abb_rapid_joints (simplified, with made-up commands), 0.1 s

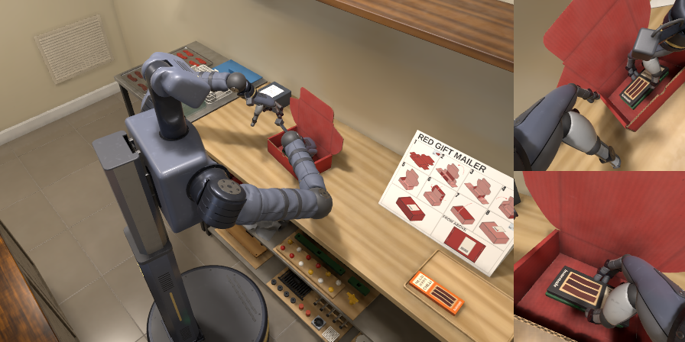R joints 61 7 -82 83 28 -63 86, 566 128 838, -1 34 -94, 100 3 0, 49, tips 15 14 124, 24 76 125, 5 81 126, -10 43 56, -22 42 51. L joints 51 68 -53 124 56 -68 40, 495 264 953, 0 0 -100, -97 23 0, 96, tips 15 12 123, 23 -104 125, 6 -107 125, -10 -40 66, -22 -39 60. Torso joints 687. Base. Camera -174 -882 1975, 34 63 -70, 86 -51 -5
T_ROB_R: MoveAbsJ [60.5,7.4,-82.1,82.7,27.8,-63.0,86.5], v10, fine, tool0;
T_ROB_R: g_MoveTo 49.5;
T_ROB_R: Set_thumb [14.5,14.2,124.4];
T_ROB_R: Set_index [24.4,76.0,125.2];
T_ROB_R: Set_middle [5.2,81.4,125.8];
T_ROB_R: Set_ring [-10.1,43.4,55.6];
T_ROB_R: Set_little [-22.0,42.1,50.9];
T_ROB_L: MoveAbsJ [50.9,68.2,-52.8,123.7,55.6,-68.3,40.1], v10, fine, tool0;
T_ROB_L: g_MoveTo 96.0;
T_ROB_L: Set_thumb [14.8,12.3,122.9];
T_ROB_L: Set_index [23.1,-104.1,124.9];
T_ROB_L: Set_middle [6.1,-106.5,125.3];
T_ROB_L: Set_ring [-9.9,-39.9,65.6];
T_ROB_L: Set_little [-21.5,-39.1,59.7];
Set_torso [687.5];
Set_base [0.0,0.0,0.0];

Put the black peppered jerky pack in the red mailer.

T_ROB_R: MoveAbsJ [60.3,7.2,-82.2,82.0,27.6,-62.6,86.4], v30, fine, tool0;
T_ROB_R: g_MoveTo 48.3;
T_ROB_R: Set_thumb [14.5,13.2,124.4];
T_ROB_R: Set_index [24.4,77.0,125.2];
T_ROB_R: Set_middle [5.2,82.4,125.8];
T_ROB_R: Set_ring [-10.3,43.7,55.4];
T_ROB_R: Set_little [-21.3,41.3,51.6];
T_ROB_L: MoveAbsJ [50.9,68.1,-52.8,123.5,55.7,-68.2,40.0], v10, fine, tool0;
T_ROB_L: Set_thumb [14.7,12.1,123.5];
T_ROB_L: Set_index [23.3,-106.1,124.6];
T_ROB_L: Set_middle [5.9,-106.7,125.9];
T_ROB_L: Set_ring [-9.9,-39.9,65.3];
T_ROB_L: Set_little [-21.2,-38.8,59.5];
